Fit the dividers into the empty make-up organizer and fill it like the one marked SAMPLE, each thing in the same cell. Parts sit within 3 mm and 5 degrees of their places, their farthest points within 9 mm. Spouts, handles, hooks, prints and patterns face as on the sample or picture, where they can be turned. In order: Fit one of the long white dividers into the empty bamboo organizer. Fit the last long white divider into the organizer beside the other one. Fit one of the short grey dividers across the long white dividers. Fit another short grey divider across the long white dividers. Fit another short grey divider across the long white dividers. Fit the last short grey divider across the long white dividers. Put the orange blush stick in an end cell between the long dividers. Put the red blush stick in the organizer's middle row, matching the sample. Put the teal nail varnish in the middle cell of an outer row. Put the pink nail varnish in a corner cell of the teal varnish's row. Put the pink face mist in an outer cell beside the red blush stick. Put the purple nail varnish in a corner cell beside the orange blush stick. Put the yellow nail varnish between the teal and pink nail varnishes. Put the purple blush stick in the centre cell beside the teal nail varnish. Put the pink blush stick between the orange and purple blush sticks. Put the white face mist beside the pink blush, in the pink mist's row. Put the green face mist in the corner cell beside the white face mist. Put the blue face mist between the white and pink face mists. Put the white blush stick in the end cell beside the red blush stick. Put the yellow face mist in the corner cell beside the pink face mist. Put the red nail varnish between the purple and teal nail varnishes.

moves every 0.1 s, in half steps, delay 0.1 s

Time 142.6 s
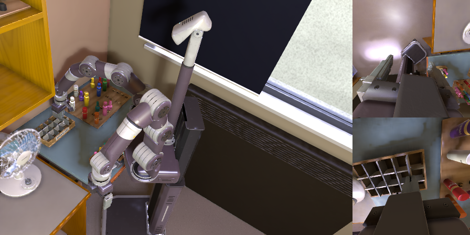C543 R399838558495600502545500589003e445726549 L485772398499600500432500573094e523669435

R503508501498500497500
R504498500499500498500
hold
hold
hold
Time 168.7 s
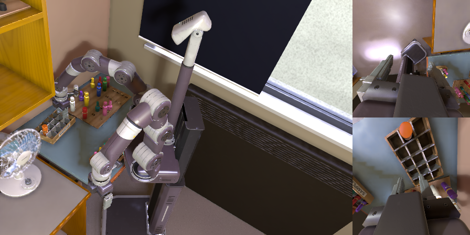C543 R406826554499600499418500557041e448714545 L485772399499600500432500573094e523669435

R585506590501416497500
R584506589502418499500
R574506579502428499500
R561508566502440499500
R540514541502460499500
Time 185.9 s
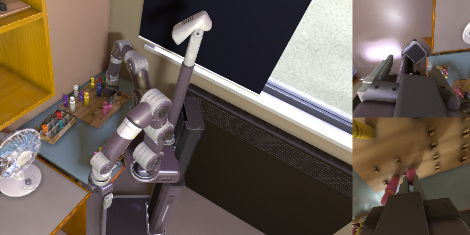C543 R464840609500600500560500580015e479717588 L485771399499600500432500573094e523669435

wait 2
R502476499
R502452499
R502420499
R501394497
R497374492
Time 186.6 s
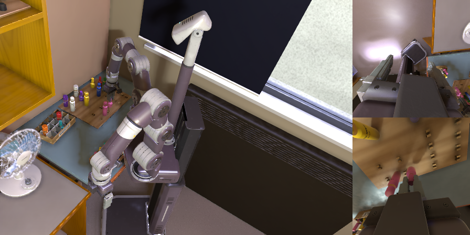C543 R464831610500600500560500580015e481709585 L485771399499600500432500573094e523669435

R488376484499502498500
R454414461499506498500
R419464435499510498500
R399504422500512500500
R394526418498512501500
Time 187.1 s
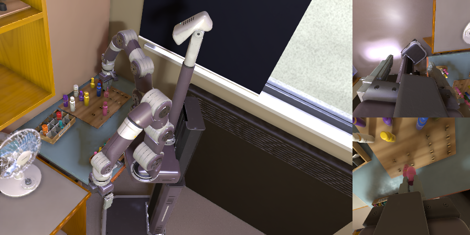C543 R458807604500600501563499578015e482693571 L485771399499600500432500573094e523669435

R395536417498512504500
R398538418499514503500
R398538418499514503500
R398538418499512503500
R404536423499512503500
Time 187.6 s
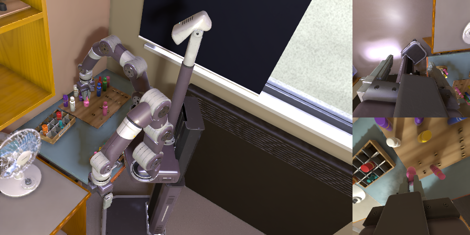C543 R431814583501600501572499570015e464701561 L485771399499600500432500573094e523669435

R416536430498510501500
R443534451497508502500
R468530473
R488518489499502503500
hold
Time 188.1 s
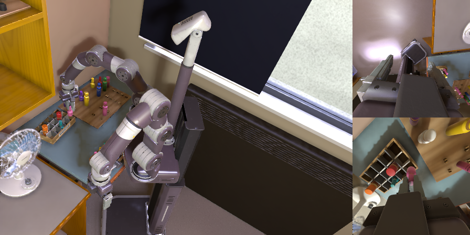C543 R410825566501600500578500563015e452713554 L484772398499600500432500573094e523669435

hold
hold
R503514498
R503528498
R503542501
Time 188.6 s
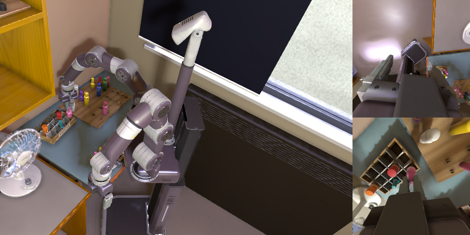C543 R410827566500600500578500563015e451714553 L485772398499600500432500573094e523669435

R501548502
R503544501
R502532499
R502518499
R502508499501500502513
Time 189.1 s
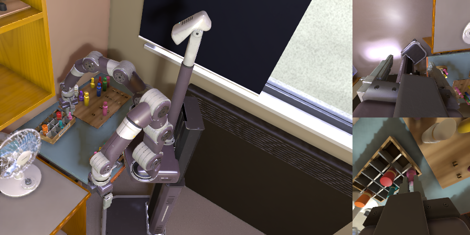C543 R410838566500600500578500563015e448723555 L484771399499600500432500573094e523669435

R502506499
hold
hold
hold
hold
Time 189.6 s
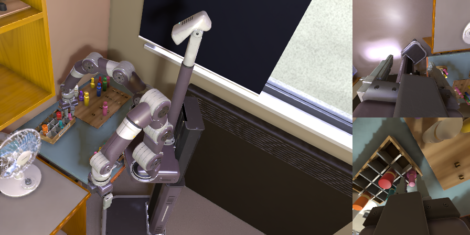C543 R410840566500600500578500563028e448724554 L484772399499600500432500573094e523669435

hold
hold
R502480499
R506460501
R519440512
